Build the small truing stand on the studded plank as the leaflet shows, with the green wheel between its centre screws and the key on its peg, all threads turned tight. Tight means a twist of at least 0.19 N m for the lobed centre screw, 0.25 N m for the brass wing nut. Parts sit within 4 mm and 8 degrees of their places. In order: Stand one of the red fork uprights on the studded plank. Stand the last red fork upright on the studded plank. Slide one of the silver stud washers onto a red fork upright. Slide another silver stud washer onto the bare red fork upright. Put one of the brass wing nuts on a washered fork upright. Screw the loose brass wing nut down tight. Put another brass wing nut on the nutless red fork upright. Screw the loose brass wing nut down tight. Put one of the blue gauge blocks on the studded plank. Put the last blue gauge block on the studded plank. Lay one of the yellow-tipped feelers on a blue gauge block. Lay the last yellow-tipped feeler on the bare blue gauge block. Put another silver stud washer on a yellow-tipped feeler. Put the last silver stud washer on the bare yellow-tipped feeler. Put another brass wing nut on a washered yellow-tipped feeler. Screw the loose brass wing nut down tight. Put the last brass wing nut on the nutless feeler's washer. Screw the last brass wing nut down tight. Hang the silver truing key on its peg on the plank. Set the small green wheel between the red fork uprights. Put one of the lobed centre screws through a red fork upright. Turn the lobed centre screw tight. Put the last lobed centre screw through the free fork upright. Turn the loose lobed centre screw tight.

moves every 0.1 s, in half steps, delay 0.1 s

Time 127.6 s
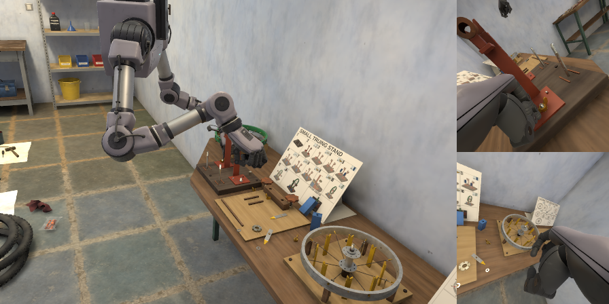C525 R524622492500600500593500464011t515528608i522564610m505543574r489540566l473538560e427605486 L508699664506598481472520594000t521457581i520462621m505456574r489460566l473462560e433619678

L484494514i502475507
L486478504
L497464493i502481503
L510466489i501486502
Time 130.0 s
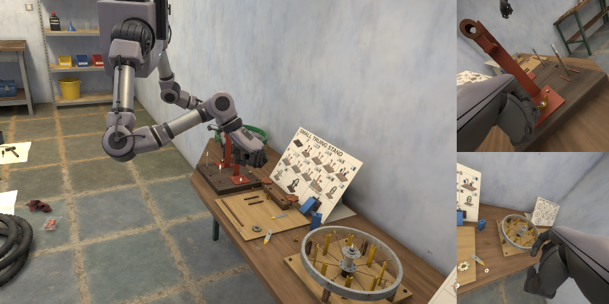C525 R525622492500600500593500464011t515528608i522564610m505543574r489540566l473538560e427605486 L508699665506598480472521594000t521457581i520459622m505456574r489460566l473462560e434618679

L513500474i501494503
L511498471
L511498471i501488505
Li501486506
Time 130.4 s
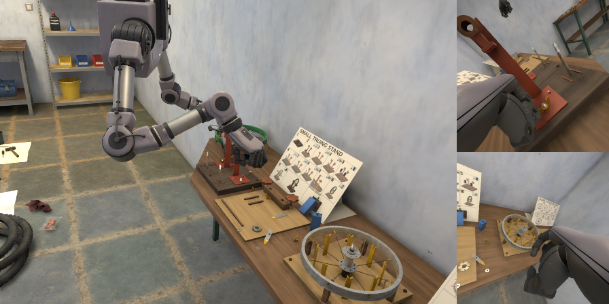C525 R525622493500600500593500464011t515528608i522564610m505543574r489540566l473538560e427605486 L509699663506598481472519594000t521458581i519465619m505456574r489460566l473462560e435619677

L510498473i501483507
Li502482508
Li502480508
Li502478509
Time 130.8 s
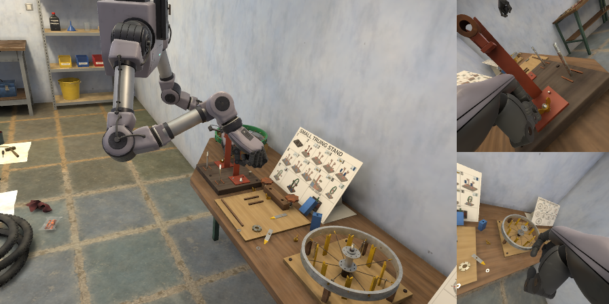C525 R525622493500600500593500464011t515528608i522564610m505543574r489540566l473538560e427605486 L509699663506598481472520594000t521458581i519467618m505456574r489460566l473462560e435619677

L506500480i502474511
L502498490i502473511
L499496503i502470511
L497494512i503470510
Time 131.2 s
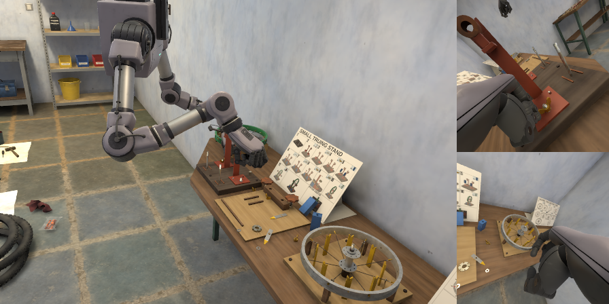C525 R525622492500600500593500464011t515528608i522564610m505543574r489540566l473538560e427605486 L509698664506598481472520594000t521457581i520462621m505456574r489460566l473462560e434618678

L494492516i502472508
L493476503i503472506
L492462493i502476504
L494470487i502480503
